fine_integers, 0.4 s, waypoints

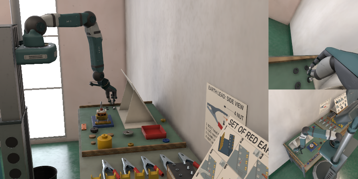R 486 289 51, 6 -6 -100, 78 63 1, 1, tips 15 36 124, 16 60 126, 7 44 66. Base. Camera 236 -1801 685, 18 95 -25, 98 -19 -1
48647,28883,5123,13179,27655,-427,145,1523,3560,12446,1555,5984,12553,666,4427,6568,0,0,0

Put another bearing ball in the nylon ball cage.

37850,18900,7764,17241,26503,1080,0,1586,4317,12239,1642,5291,12327,655,4418,6612,4,0,-3
